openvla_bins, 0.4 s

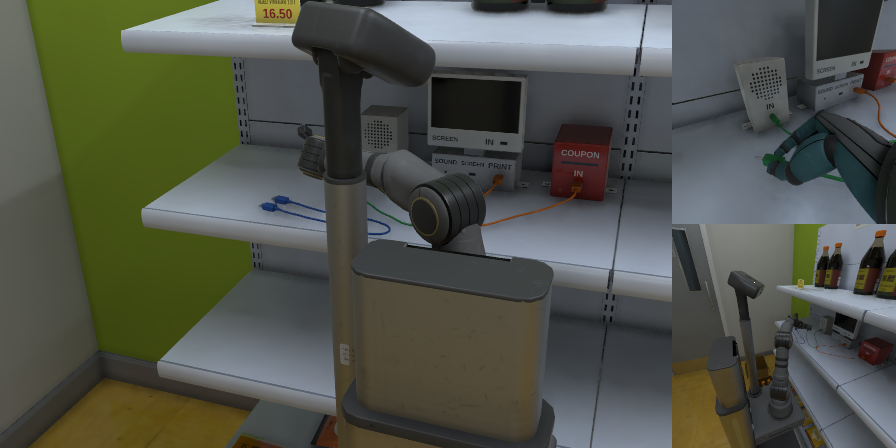R 17 -91 1514, -26 30 92, 93 -19 32, 2, tips 12 27 104, 13 48 106, 6 37 56. Base. Camera 593, -4 -91 -42

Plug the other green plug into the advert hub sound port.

140 127 120 128 142 134 0 128 128 128 128 128 128 128 128 127 128 128 128
